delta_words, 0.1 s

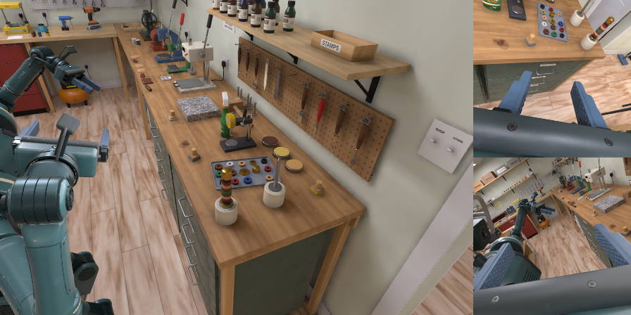R -315 290 469, -29 7 96, 93 26 26, 110. L -549 438 1035, 82 55 -15, -3 -23 -97, 54. Base. Camera 778, 2 59 81, 100 -3 0

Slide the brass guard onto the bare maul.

R right 0 L left 9 down 32 away 13 tipaway 1 ccw 7 tipleft 6 B500500500
